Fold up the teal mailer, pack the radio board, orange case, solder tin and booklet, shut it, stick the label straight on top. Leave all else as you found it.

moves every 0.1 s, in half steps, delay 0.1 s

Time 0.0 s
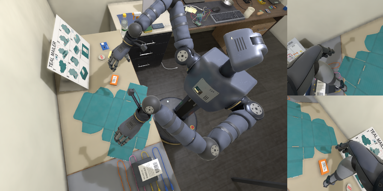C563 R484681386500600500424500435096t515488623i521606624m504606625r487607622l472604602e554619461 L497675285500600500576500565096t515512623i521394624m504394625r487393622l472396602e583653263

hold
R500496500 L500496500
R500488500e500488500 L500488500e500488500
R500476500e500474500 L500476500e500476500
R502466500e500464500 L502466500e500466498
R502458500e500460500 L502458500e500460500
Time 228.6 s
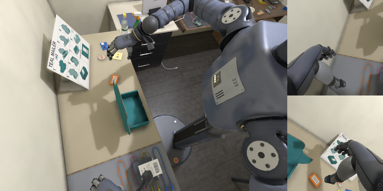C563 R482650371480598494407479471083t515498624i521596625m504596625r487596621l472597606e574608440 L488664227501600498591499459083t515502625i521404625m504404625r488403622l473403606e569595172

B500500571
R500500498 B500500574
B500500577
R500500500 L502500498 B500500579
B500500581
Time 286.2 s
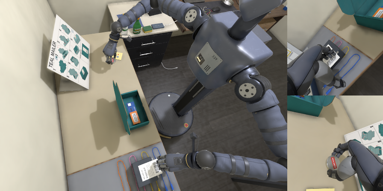C563 R468710416500600501456500410042t515516624i524573625m506574625r490543556l478542550e533639488 L554702254502600499600499506083t515502625i521404625m504404625r488403622l473403606e655634244

R572472416498522498500
R570474416498522500500
R568476414498524500500
R565480411500524498500e473544463
R557486406500522498500
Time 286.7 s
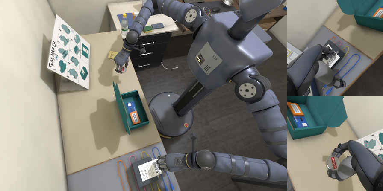C563 R488703392500600500438500422042t515516624i524573625m506574625r490543556l478542550e532641486 L554702254502600499600499506083t515502625i521404625m504404625r488403622l473403606e655634244

R550490403500522500500
R545496398500524500500
R539498395500524500500
R537500395500522500500
R537502395500522500500
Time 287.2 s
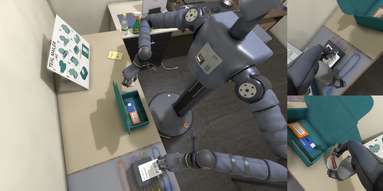C563 R501701364500600499422500437042t515516624i524573625m506574625r490543556l478542550e522662464 L554702254502600499600499506083t515502625i521404625m504404625r488403622l473403606e655634244

R537504395500522500500e485552366
R537504395500522500500e493538363
R537504395502522500500e506532363
R535504394500522500500e515524367
R530512399500520502500e521514380
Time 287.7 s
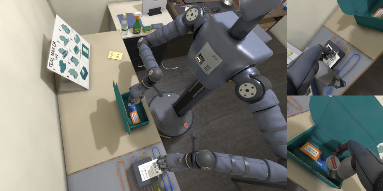C563 R511703334501600500410501455042t515516624i524573625m506574625r490543556l478542550e520676426 L554702254502600499600499506083t515502625i521404625m504404625r488403622l473403606e655634244

R520524412500516502500e524508401
R498548439500510500500
R477568468
R476574488
R480568497498500500500
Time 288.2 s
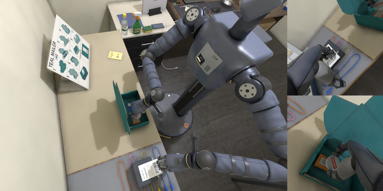C563 R512715317500600501406501465042t515516624i524573625m506574625r490543556l478542550e526679405 L554702254502600499600499506083t515502625i521404625m504404625r488403622l473403606e655634244

R490552500
R498536500t500514498i500493499m499493498
R500518500t500505500i500498500m500498500
R500506502t500499500i500501500m500501500
R499506504500500500500t500498500i500503500m501502500
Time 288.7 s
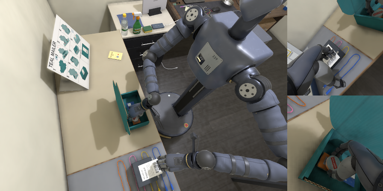C563 R510724316500600500406500465044t515515625i524573625m506574625r490543556l478542550e529682406 L554702254501600499600499506083t515502625i521404625m504404625r488403622l473403606e655634244

R500506502t500497500i500504500m500503500
Rt500496500i500504500m500504500
Rt500492500i500510500m500509500r500498504l500498504
Rm500508500l500499503
Rt500498500r500498507l501498506
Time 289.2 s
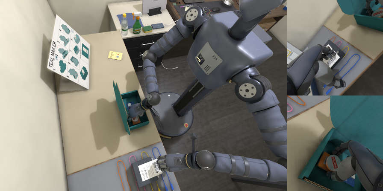C563 R510725316500600500406500466062t515507625i524584626m506584625r490542559l478540553e529682406 L554702254501600499600499506083t515502625i521404625m504404625r488403622l473403606e655634244

Rl501499503
Rl500500502
Rr500500502l500500502
Rr500500502
Rr500500502
R500494502l500500502e494494499
R504468503r500499501e488488498
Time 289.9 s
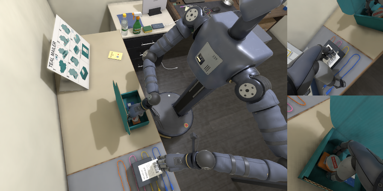C563 R510725316500600500406500465063t515508625i524586625m506585625r490541565l478539558e529682406 L554702254501600499600499506083t515502625i521404625m504404625r488403622l473403606e655634244

R512440504e486486498
R522422512e486486498
R529418523500498500500t500499500i499501500m500501500e485488504
R515436547500490500500e478490535
R494462574502484500500t500498500i500502500m500502500e474490573
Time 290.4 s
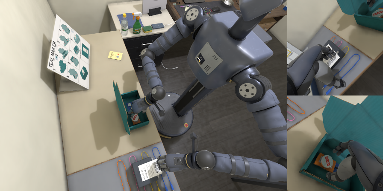C563 R514709319500600499406500465063t515508625i524586625m506586625r490540566l478539559e525679407 L554702254501600499600499506083t515502625i521404625m504404625r488403622l473403606e655634244

R477482594502478498500e477486606
R468494602500476498500t500498500i500502500m500503500e482480627
R465498606500474500500m500502500e489470636
R465498606500474500500t500497500i500503500m500503500e496460637
R465498604500474500500i500502500e505450634
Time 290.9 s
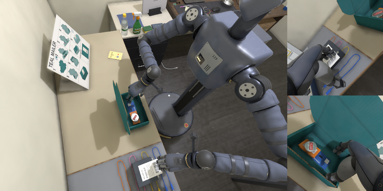C563 R508704344500600500416500446068t515505625i524588625m506589625r490540566l478539559e520674436 L554702254502600499600499506083t515502625i521404625m504404625r488403622l473403606e655634244

R463500604500474500500t500497500i500503500m500502500e516438630
R463500605500476498500e525428625
R461502605500476498500t500498500i500502500m500502500e530420614
R461504603500474500500
R459506603500474500500t500498500i500502500m500503500
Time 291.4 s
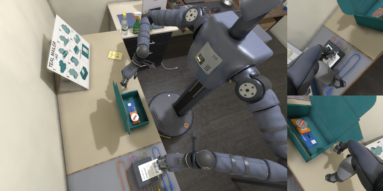C563 R498704373500600500431500427074t515502625i524592626m506591625r490540566l478539559e524656471 L554702254501600499600499506083t515502625i521404625m504404625r488403622l473403606e655634244

R459508603500474498500
R459508603500474500500t501497500i500503500m500503500
R459508603500474500500
R457508603500474500500t500497500i500503500m500502500
R458506601500474500500
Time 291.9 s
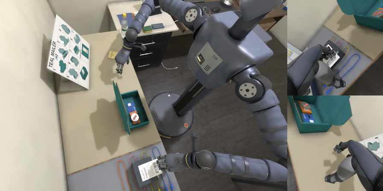C563 R486706402500600500452501412081t515499625i524595626m507595625r490540566l478539559e534635490 L554702254501600499600499506083t515502625i521404625m504404625r488403622l473403606e655634244

R460508601500474500500t500498500i500502500m500502500
R458508601500474500500
R460508601500474500500t500498500i500502500m500503500
R463508595498474500500
R464512587498476500500
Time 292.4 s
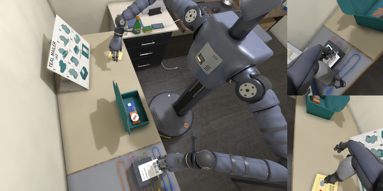C563 R474708431500600500474500404087t515496625i524598626m507597625r490540566l478539559e538628493 L554702254501600499600499506083t515502625i521404625m504404625r488403622l473403606e655634244

R474526563500482500500
R486534536502490500500
R496524515502494500500
R499508504
hold
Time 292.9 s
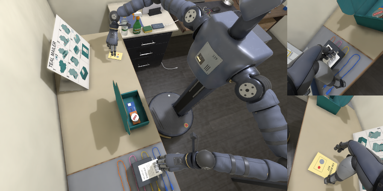C563 R468714445500600499488499401089t515495624i524599626m507599625r490540566l478539559e536634491 L554702254502600499600499506083t515502625i521404625m504404625r488403622l473403606e655634244

hold
R500524502
R497546506
R499554504
R499552504
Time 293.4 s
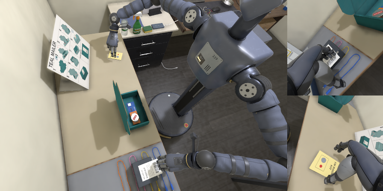C563 R468719446500600500488500401089t515495625i524599626m507599625r490540566l478539559e535637490 L554702254501600499600499506083t515502625i521404625m504404625r488403622l473403606e655634244

R500544502
R500536500t500504500i500496500m500496500e492516489
R500520500m500495500
Rt500504500i500496500m499494500
Rt500504500i500496500m499494501
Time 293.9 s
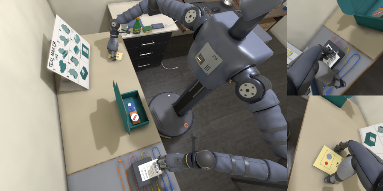C563 R468729446500600499488499401084t515498625i524596626m507597625r490540566l478539559e533642487 L554702254501600499600499506083t515502625i521404625m504404625r488403622l473403606e655634244

Rt500505500i500496500
Ri500496500m500494501
Rt500505500i500496500
Rt500505500i500496500
Rt500505500i500496500
Rt500505500i500496500
Rt500501500i500501500
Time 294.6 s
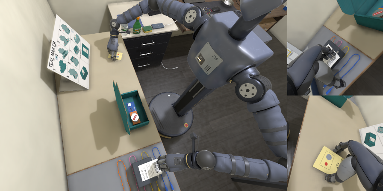C563 R468729446499600499488499401074t515503624i524588625m507595625r490540566l478539559e533642487 L554702254501600499600499506083t515502625i521404625m504404625r488403622l473403606e655634244

Rt500504500i500499500m499498500
Rt501508500i500497500m499496500r500501498l501500498
Ri499495500r500500497
R506506503502498498500t501509500m500495500l501500497
R523506510502494498500i499494500m500495500r500500497
R544506517500490498500i500493500r500500497l500500498
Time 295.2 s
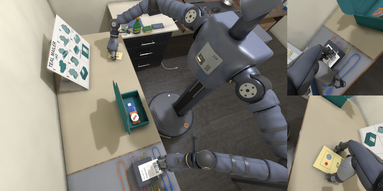C563 R468729446499600500489500401070t515506624i523589625m506592625r490540563l479539557e534641488 L554702254501600499600499506083t515502625i521404625m504404625r488403622l473403606e655634244

R559506522500480498500
R565506523502472498500i500492500r500501498l500500498
R561506522500466498500
R557506521500460498500
R550506518502460498500t501508500m501500500r499501498l500501499
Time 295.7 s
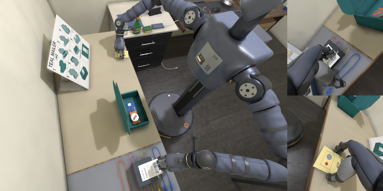C563 R482729451500600499509499400069t514506624i524588625m506590625r490541560l479540554e538636492 L554702254501600499600499506083t515502625i521404625m504404625r488403622l473403606e655634244

R542506517500464498500t501506500i500494500r500501499
R527506510500476498500t500502500i500498500m500500501r500501500
Rt500499500i500501500m500501500r500499501l500499501
Rt501498500i500502500m500502500r500499501
R504506503t501497500i500504500m500504500
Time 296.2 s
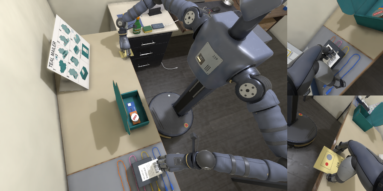C563 R490729454500600499533499406070t513504624i524589625m506590624r490541559l478540554e539635492 L554702254501600499600499506083t515502625i521404625m504404625r488403622l473403606e655634244

Rt501495500i500504500m500505500
Rt502486500i500512500m500514501r500500502l501500502
Rt502486500i500512500m501516501
Rt502489499i500506500m501517500
Rt501499500m501513499r500500502l500500502
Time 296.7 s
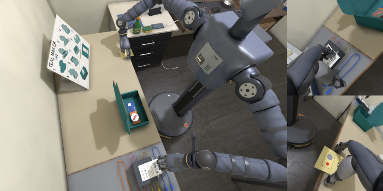C563 R490729455500600499533499406096t515490624i524603625m506602625r490541562l479539556e539635493 L554702254501600499600499506083t515502625i521404625m504404625r488403622l473403606e655634244

Rt500503501
Rm500499501r500499504l500500503
Rt500504501i500498500m500496501
Rt500508502i500495501m500492502r499500500l500500499
Rt500509502i500495501m500491501r500500497l501500497
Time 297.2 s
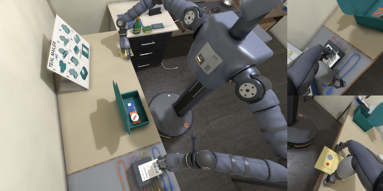C563 R490729454500600499533499406096t515492624i524601625m506609624r490540566l479539559e539635492 L554702254501600499600499506083t515502625i521404625m504404625r488403622l473403606e655634244

Rt500510502i500496501m500490501
R500500502t500509502i500497501m500490501r500500497l501501497
R502496502r500500497
R515496506t500502500i500501500m500497500l500500498
R529496511500496500500t500498499m500501500r500500497l500500498
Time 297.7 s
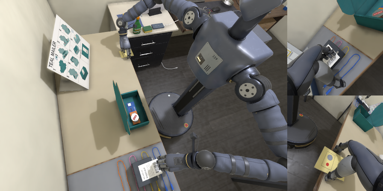C563 R491729455500600500534500406080t515502627i524596627m506598626r490540561l479540555e539634493 L554702254502600499600499506083t515502625i521404625m504404625r488403622l473403606e655634244

R534496514t500489497i500505499m500503500r500500505l500499505
R530498513500498500500t500490498l500499505
R517500507t500494499r500501504
Rr500500502l500500502
Rr500500501
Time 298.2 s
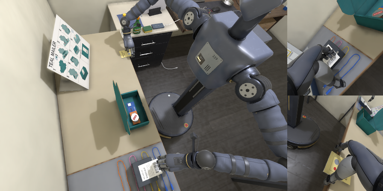C563 R497728457500600500536500407093t515492624i524600626m506601626r490540565l479539559e541629495 L554702254501600499600499506083t515502625i521404625m504404625r488403622l473403606e655634244

R500502500
R500506500
R502510500500498500500
R502510500
R500510500
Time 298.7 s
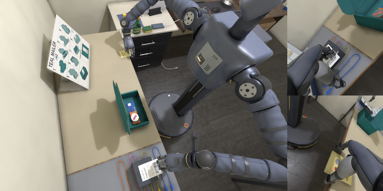C563 R498730457500600500536500407093t515493624i524601626m506601626r490540566l479539560e541630495 L554702254501600499600499506083t515502625i521404625m504404625r488403622l473403606e655634244

hold
hold
Rt500501500m500499500
Rt500504500i500496500m500496500
hold
Rt500504500m500496500
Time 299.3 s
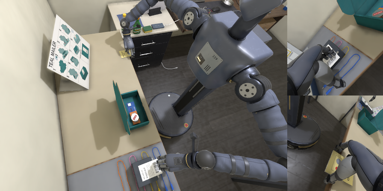C563 R498731457500600500536500407088t515495625i523598626m506599626r490540566l479539560e541631495 L554702254502600499600499506083t515502625i521404625m504404625r488403622l473403606e655634244

Rt500504500i500497500m500496500
Rt500504500m500495500
Rt500504500i500497500m500495500
Rt500504500i500497500m500495500
Rt500504500m500495500
